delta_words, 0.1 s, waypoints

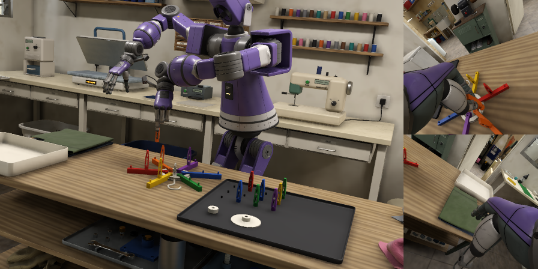R -360 267 1964, 0 100 0, -56 0 -83, 96, tips 15 -12 123, 21 106 124, 4 106 125, -13 107 122. L -132 330 1534, -2 100 -2, -9 2 100, 0, tips 14 -36 124, 16 -56 126, 6 -45 63, -10 -37 59. Base. Camera 489, 2 22 98, 100 -9 0

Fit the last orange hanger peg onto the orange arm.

R right 1 tipaway 0 L left 7 down 5 away 48 cw 1 open 1t507468485i506532483m500500500r500500500 B500499500
